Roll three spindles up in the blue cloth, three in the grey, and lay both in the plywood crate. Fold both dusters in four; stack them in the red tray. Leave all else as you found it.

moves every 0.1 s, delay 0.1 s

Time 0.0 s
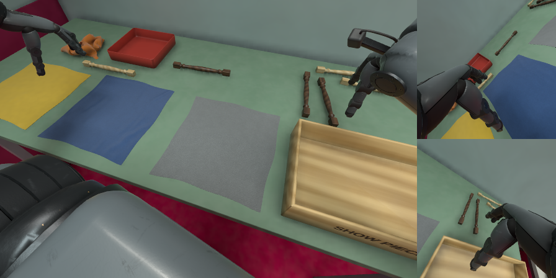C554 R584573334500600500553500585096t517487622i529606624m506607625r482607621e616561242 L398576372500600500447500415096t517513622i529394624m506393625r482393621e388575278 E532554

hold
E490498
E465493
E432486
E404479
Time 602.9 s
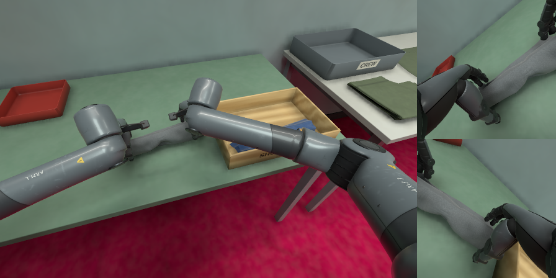C549 R484620369500600499460500592080t516498624i528595625m506595624r483595621e573580302 L436620347500600500541500409080t517501624i528405624m506405624r483405621e381578259 E500549

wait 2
R501500499 L501500499
R501500498 L501500498
R502500497 L501500497
R502499496 L502499496
R502500495 L502500495
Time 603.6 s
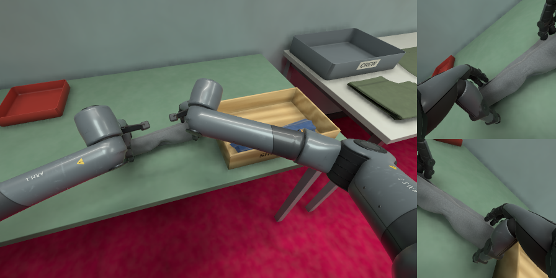C549 R484620368499600500460500592080t516498624i528595625m506595624r483595621e574580302 L436620346500600500541500409080t517501624i528405624m506405624r483405621e381578259 E500549

R502500495501499499500 L502500495
R503500495 L502500495
R503500495500500500500e505498499 L502500494
R502500494 L502500494
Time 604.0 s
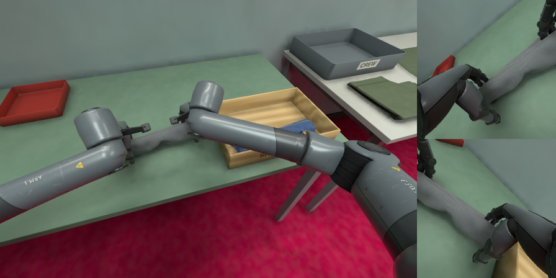C549 R485619366500600501459500591080t516498624i528595625m506595624r483595621e575581301 L437619344500600500541500409080t517501624i528405624m506405624r483405621e381579258 E500549

R502500494 L503500495
R503501495 L503500495500500501500
R502500495 L502500495
R502500495 L502500495
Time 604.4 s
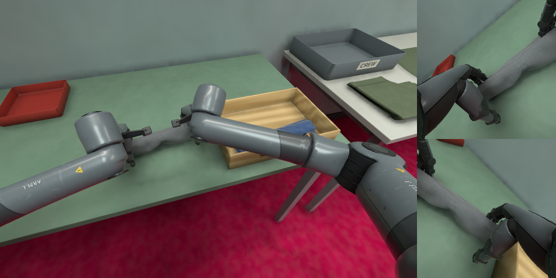C549 R486620364500600500459500591080t516498624i528595625m506595624r483595621e577581300 L438620342500600500541500409080t517501624i528405624m506405624r483405621e380579257 E500549

R502500495 L502500495
R502500495 L502501495
R502501495 L502501495e498497499
R503502495 L503501495
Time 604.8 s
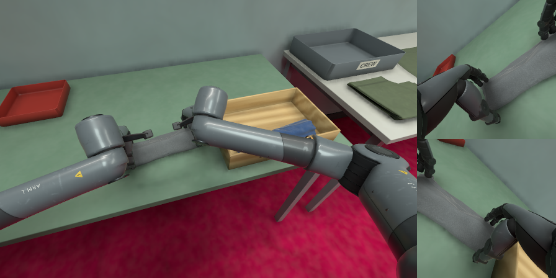C549 R487620362500600501459499591080t516498624i528595625m506595624r483595621e579581299 L439620340499600500541500409080t517501624i528405624m506405624r483405621e380579256 E500549

R503502494 L503501496
R502501495 L502502495
R502501495 L502502495
R502501495 L502501495
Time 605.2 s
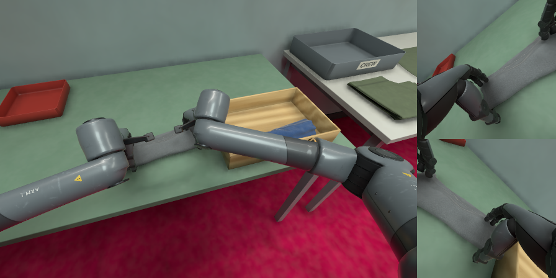C549 R488620360500600500459500591080t516498624i528595625m506595624r483595621e580582298 L440620337499600500541500409080t517501624i528405624m506405624r483405621e380578256 E500549

R502501495 L502501495
R503502495 L502502495
R503502495 L502502495
R502502495 L502502495
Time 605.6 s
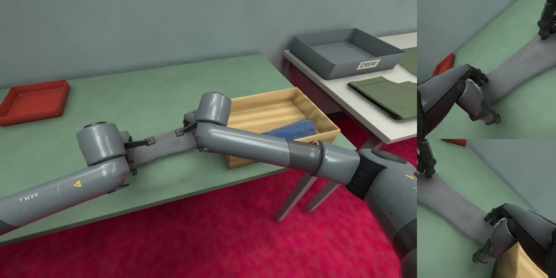C549 R489621357500600500459500591080t516498624i528595625m506595624r483595621e582583297 L441621335499600500541500409080t517501624i528405624m506405624r483405621e380579255 E500549

R501502495 L502502496
R501502496 L502502496
R501502497 L501502497
R501501498 L501501498
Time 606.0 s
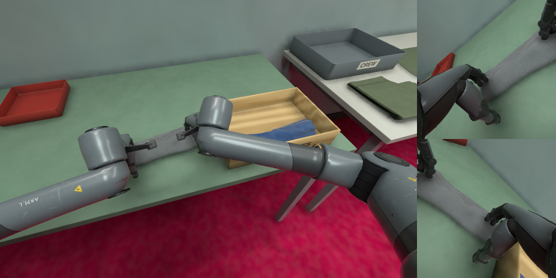C549 R490622355500600500459500591080t516498624i528595625m506595624r483595621e583584296 L442622333499600500541500409080t517501624i528405624m506405624r483405621e380579254 E500549

R500501498
R500500499
R500500500 L500500500
hold
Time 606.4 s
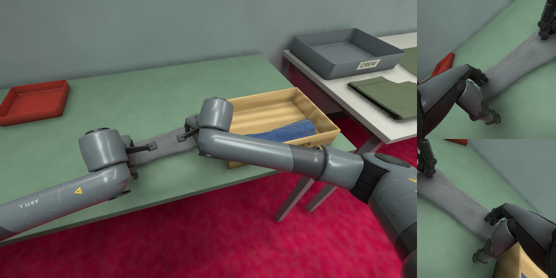C549 R490622355500600500459500591080t516498624i528595625m506595624r483595621e584584296 L442622333499600500541500409080t517501624i528405624m506405624r483405621e380579254 E500549

hold
R500498500499500499500t500504500i500496500m500495500r500496500 L499498500499500499500t500495500i500505500m500505500r500504500
R499496502498500499500 L499496502498500499500t500496500i500504500m500502500
R498494505495500498500t500504500i500496500r500496500 L498494504496500498500t500499500m500502500r500501500
R497492507493500497500t500503500i500499500m500499500r501494500 L497492507494500497500t500498500i500503500m500501500r500502500
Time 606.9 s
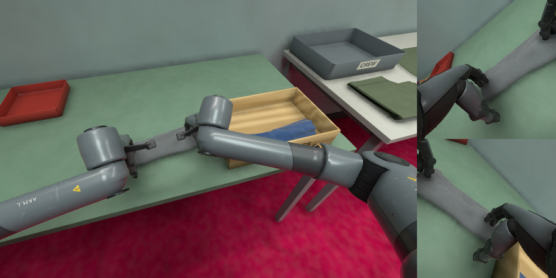C549 R490622355501600499459501591074t517501624i528592625m506591624r483592621e583583297 L442622333500600498541498409073t517498624i528409624m506408624r483408621e380579254 E500549

R496491511492500497500t500501500i500499500r500499500 L497491510492500496500t500493500i500505500m500503500r500501500
R495492513492500496500t500503500i500498500m500498500 L497492513492500496500t500498500i500502500m500501500
R494494515492500496500t500500499i500499500m500499500 L496494515492500496500t500501500i500499500m500501500
R494495516493500497500t500499500m500500501e479485513 L496495516492500496500
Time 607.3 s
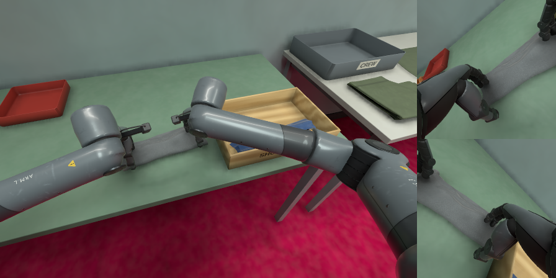C549 R489618359506599487460514590069t517504624i527590625m506590624r484589621e576579302 L440618337506599488540486410066t517494624i527413624m506410624r484409621e380578258 E500549

R494497517493500497500t500499500m500501500 L497497516493500497500
R494498517493500497500 L497498515494500497500
R494499515494500497500 L496500514494500497500
R494501513495500497500 L497502513494500497500
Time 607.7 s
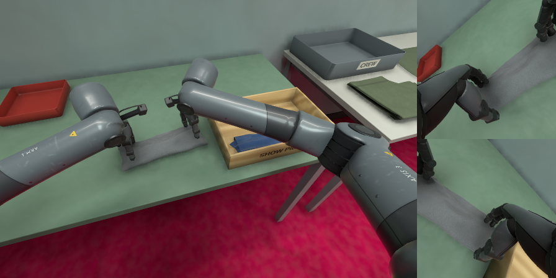C549 R486617366511596475461527588070t517503624i527589625m506590625r484590621e566573306 L439617343511597477539474412069t517496624i527411624m506410624r484409621e383578264 E500549

R495504511496500498500 L498504511495500498500
R497506509496500498500 L498505510496500498500
R498506507497500499500 L499506508497500499500
R497506505498500499500 L499505506498500499500
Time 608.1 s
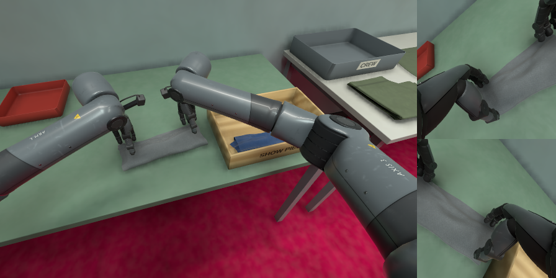C549 R484618371514594468462535586070t517504624i527589625m506590624r484590621e558570308 L438618348514594468538465414070t517496624i527411624m506410624r484409621e386579269 E500549

R498504504 L499504504
R499502502 L500503502
R500501501500500500500 L500501501500500500500
L500500500
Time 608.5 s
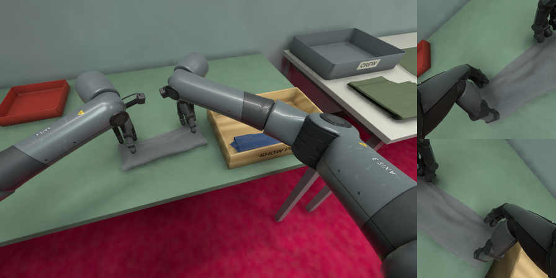C549 R483620372515593466462537585070t517504624i527589625m506590624r484590621e554569308 L438620350515593467538463415070t517496624i527411624m506410624r484409621e387580271 E500549

hold
hold
R500500500 L500501499
R501502500 L500503499
R500504500 L501504499
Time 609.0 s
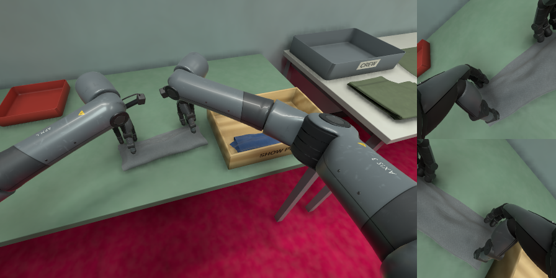C549 R483620373515593466462537585070t517504624i527589625m506590624r484590621e554569308 L438621350515593466538463415070t517496624i527411624m506410624r484409621e387580271 E500549

R500505500 L501504499
R500505500 L500504499
R500504500 L500505498
R500504500 L500505498
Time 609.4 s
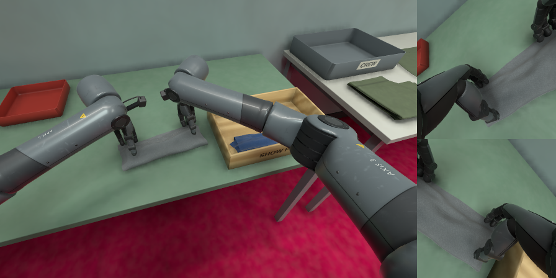C549 R483623373515593466462537585070t517504624i527589625m506590624r484590621e553570308 L438622350515593466538463415070t517496624i527411624m506410624r484409621e387580270 E500549

R500504499 L500503499
R500503499 L500502500
R500502500 L500503501
hold
